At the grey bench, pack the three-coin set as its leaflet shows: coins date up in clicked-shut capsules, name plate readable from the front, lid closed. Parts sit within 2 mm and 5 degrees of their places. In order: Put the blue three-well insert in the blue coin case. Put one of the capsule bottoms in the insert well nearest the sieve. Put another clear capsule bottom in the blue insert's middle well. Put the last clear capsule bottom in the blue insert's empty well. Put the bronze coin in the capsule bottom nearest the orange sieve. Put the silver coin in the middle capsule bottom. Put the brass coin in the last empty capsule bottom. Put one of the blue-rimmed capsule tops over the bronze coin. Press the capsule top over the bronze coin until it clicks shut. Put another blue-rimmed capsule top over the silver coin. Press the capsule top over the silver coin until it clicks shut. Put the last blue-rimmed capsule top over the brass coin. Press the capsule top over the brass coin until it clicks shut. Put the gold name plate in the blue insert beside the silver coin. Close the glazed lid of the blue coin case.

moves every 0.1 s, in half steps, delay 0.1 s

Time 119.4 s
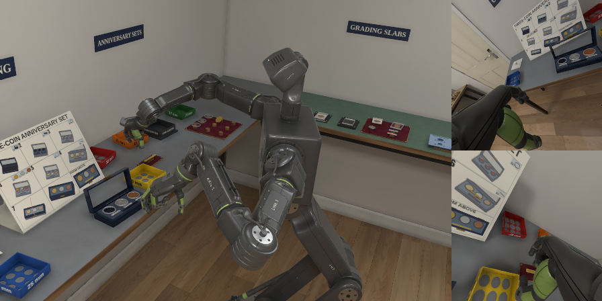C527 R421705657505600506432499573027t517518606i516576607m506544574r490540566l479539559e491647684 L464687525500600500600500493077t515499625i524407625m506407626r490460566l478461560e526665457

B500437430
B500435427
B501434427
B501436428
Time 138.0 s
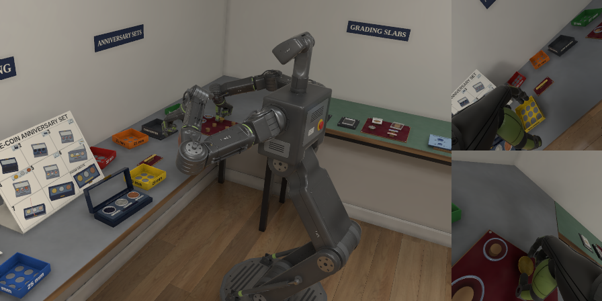C527 R506735805500600502547498588021t517522607i517571608m506545562r490542556l478542551e568665774 L462687646500600500583500445077t515499625i524407625m506407625r490460566l478461560e482665560

Rt500498500i500502500
Rt499495500i500504500
Ri500505500
Rt499497500i499504500m500499502r500499502l500500501
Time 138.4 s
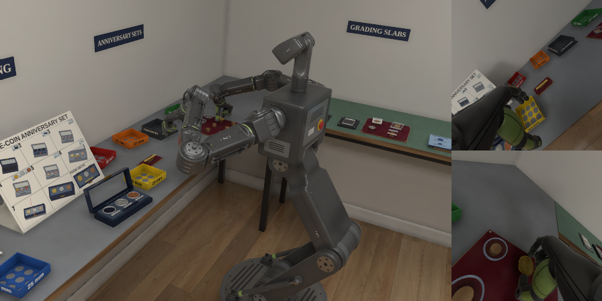C527 R506735805500600502547498588026t517519607i517574608m506545562r490542556l478542551e568665774 L462687646500600500583500445077t515499625i524407625m506407626r490460566l478461560e482665560

Rm500499506r500500504
Rm500500507r500499503l501498505
Rm500501507r500499506l501499504
Rm500500506
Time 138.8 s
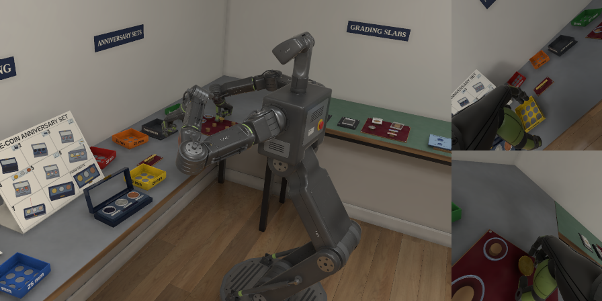C527 R506735805500600502547498588028t516517607i516577608m506544568r490541560l478540554e568665774 L463687646500600500583500445077t515499625i524407625m506407625r490460566l478461560e482665560

R502494501r500499504l500500502
R502488501m500499503
R503482499r500500502l500500502
R503476499l500500502
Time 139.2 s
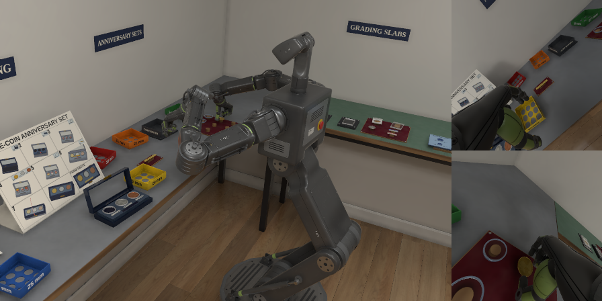C527 R506733805500600502547498588028t516517607i516577608m506543574r490540564l478540557e568664774 L462687646500600500583500445077t515499625i524407625m506407625r490460566l478461560e482665560

R501474498500490500500
R501474498500470500500
R503476499500454500500l501499501
R504482500500442500500
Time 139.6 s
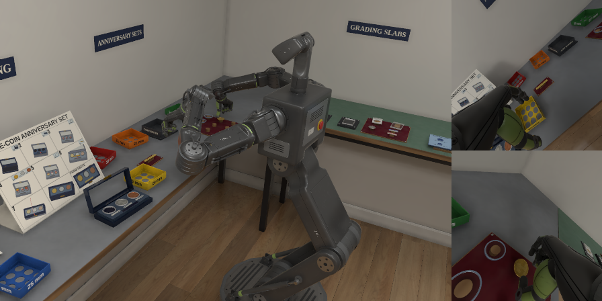C527 R506728805500600502534498594028t516517607i516577608m506543574r490540566l478540559e571661776 L462687646500600500583500445077t515499625i524407625m506407625r490460566l478461560e482665560

R504488497500436500500
R504492495500434500500
R503492493500434500500
R503492493500436500500
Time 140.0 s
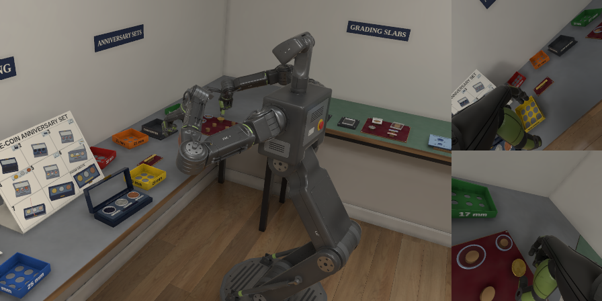C527 R506726804500600502488498599028t516517607i516577608m506543574r490540566l479539560e583658780 L463687646500600500583500445077t515499625i524407625m506407626r490460566l478461560e482665560

R504494491500436500500
R504496491500434500500
R505496489500442500500
R506494487500454500500
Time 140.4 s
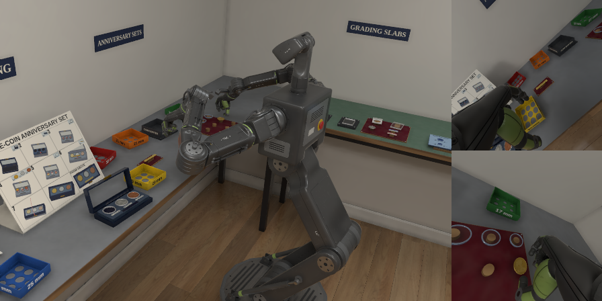C527 R507725802499600502443498582028t516517607i516577608m506543574r490540566l479539560e595657783 L463687646500600500583500445077t515499625i524407625m506407625r490460566l478461560e482665560

R505494489500470500500
hold
hold
hold
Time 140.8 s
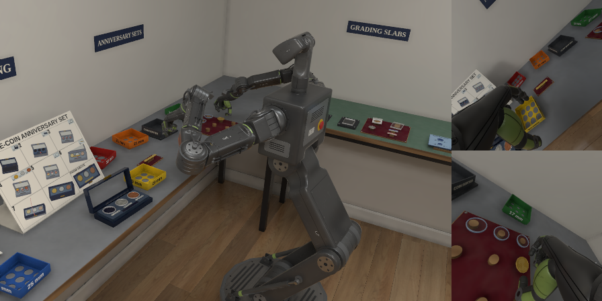C527 R507725800499600501429498571028t516517607i516577608m506543574r490540566l479539560e600657783 L463687647500600500583500445077t515499625i524407625m506407625r490460566l478461560e482665560

R497508510500498500500
R493516519
R490518520500496500500
R492514516500496500500
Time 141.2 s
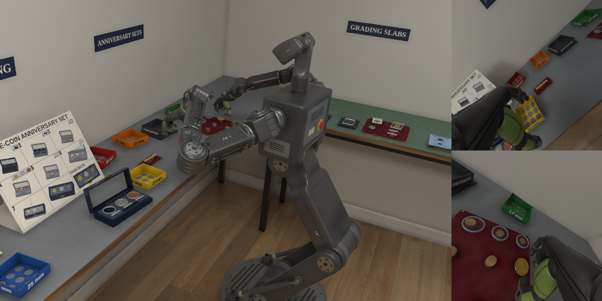C527 R506727803499600501428499570028t516517607i516577608m506543574r490540566l479539560e599658783 L463687647500600500583500445077t515499625i524407625m506407625r490460566l478461560e482665560

R495510511
R497506505
hold
R502498501
